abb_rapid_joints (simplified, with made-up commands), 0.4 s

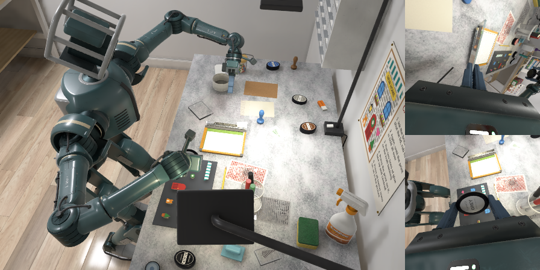R joints 108 70 -92 112 -45 70 -50, 395 -180 215, -1 71 -71, 100 1 -1, 69. L joints 106 68 -107 90 -45 74 15, 472 283 127, 1 -66 -76, 0 -76 66, 4. Torso joints 270. Base. Camera 590 -864 1086, -14 67 -73, 98 19 -2
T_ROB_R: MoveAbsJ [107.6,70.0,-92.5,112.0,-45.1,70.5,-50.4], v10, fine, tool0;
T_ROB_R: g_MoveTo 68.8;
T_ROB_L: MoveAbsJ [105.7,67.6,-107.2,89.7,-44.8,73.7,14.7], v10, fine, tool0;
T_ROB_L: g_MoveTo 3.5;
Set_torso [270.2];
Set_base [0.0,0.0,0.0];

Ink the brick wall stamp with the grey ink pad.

T_ROB_R: g_MoveTo 62.1;
T_ROB_L: MoveAbsJ [102.2,68.8,-106.4,87.9,-40.4,72.8,9.5], v40, fine, tool0;
T_ROB_L: g_MoveTo 0.0;
Set_base [0.0,0.1,0.0];
